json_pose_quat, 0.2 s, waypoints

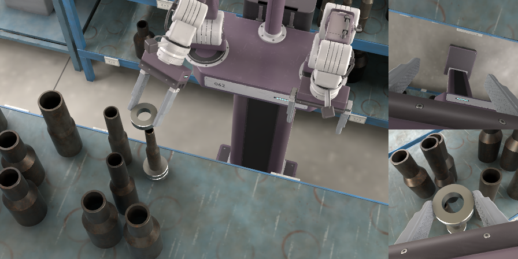R 512 -206 1650, 67 -24 -70, -34 -94 0, 66. L 390 187 1593, 0 0 -100, 0 -100 0, 110. Camera 1196 149 2869, -48 -16 -86, -29 96 -2
{"right": {"position": [0.512, -0.206, 1.650], "rotation": [0.066, 0.908, -0.160, 0.380], "gripper": 0.066}, "left": {"position": [0.390, 0.187, 1.593], "rotation": [0.001, -1.000, 0.000, 0.001], "gripper": 0.110}}

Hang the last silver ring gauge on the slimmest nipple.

{"right": {"position": [0.532, -0.192, 1.648], "rotation": [0.062, 0.909, -0.148, 0.385], "gripper": 0.056}, "left": {"position": [0.390, 0.188, 1.593], "rotation": [0.000, -1.000, 0.000, 0.000]}}
